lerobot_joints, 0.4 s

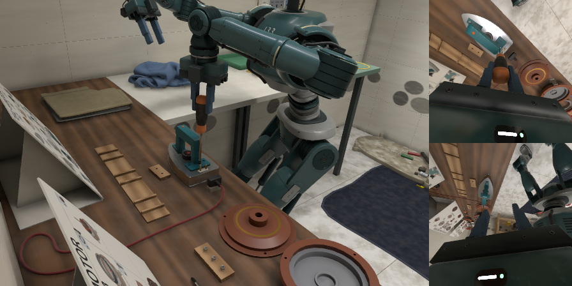R joints 101 13 -72 61 -57 102 95, 475 9 316, -33 44 -83, -60 -78 -17, 50. L joints 121 73 -102 117 -74 101 -84, 368 326 217, 1 0 -100, -78 62 -1, 28. Torso joints 354. Base. Camera 494 1134 558, -17 -86 -48, -98 17 4
{"right_j1.pos": 100.9, "right_j2.pos": 13.0, "right_j3.pos": -72.1, "right_j4.pos": 61.0, "right_j5.pos": -56.8, "right_j6.pos": 102.3, "right_j7.pos": 95.0, "right_grip.pos": 45, "left_j1.pos": 121.0, "left_j2.pos": 73.1, "left_j3.pos": -102.4, "left_j4.pos": 117.4, "left_j5.pos": -74.3, "left_j6.pos": 101.0, "left_j7.pos": -83.7, "left_grip.pos": 26, "t1.pos": 353.8, "forward.pos": 0.0, "left.pos": 0.0, "turn_left.pos": 0.0}

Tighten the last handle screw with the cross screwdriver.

{"right_j1.pos": 100.9, "right_j2.pos": 12.9, "right_j3.pos": -72.1, "right_j4.pos": 60.9, "right_j5.pos": -56.8, "right_j6.pos": 102.4, "right_j7.pos": 95.0, "right_grip.pos": 45, "left_j1.pos": 121.5, "left_j2.pos": 72.8, "left_j3.pos": -102.8, "left_j4.pos": 116.7, "left_j5.pos": -73.9, "left_j6.pos": 101.4, "left_j7.pos": -122.1, "left_grip.pos": 7, "t1.pos": 353.0, "forward.pos": 0.0, "left.pos": 0.2, "turn_left.pos": 0.0}
